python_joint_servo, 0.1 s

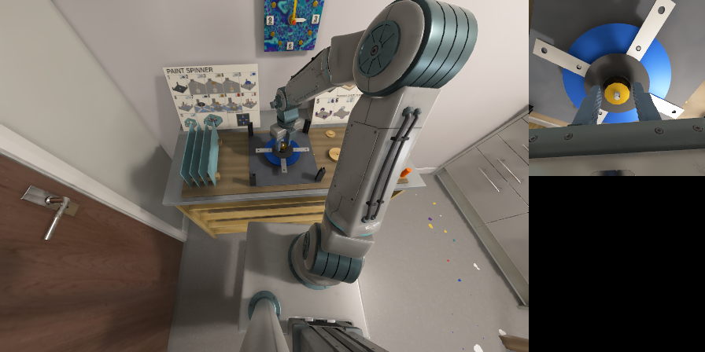R joints 10 25 28 117 -17 43 -9, 486 100 91, 0 0 -100, 60 -80 0, 41. Torso joints 515. Base. Camera -9 153 661, 51 3 -86, 5 -100 0
arm.servo_j([0.171, 0.429, 0.484, 2.034, -0.289, 0.746, -0.156])
arm.gripper.move(0.041)
torso.move(0.515)
base.move(0.000, 0.000, 0.000)

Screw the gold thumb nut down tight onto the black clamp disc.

arm.servo_j([0.265, 0.458, 0.603, 2.031, -0.369, 0.770, -0.608])
